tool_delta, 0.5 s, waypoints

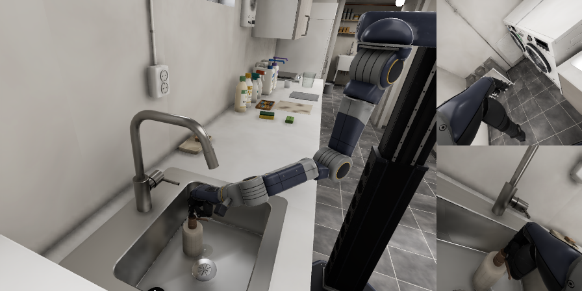R -57 542 571, -36 93 8, -77 -34 55, 0, tips 21 44 81, 17 49 125, 6 44 75, -10 40 66, -23 39 60. L 489 133 250, 0 100 0, 38 0 93, 96, tips 15 12 123, 21 -106 124, 4 -106 125, -13 -107 122, -28 -104 102. Camera 705, 2 46 89, 100 -4 0

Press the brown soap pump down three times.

R500503495502499500500t500500500i500501500m500500500r500500500l500500500 L503499500500500500500
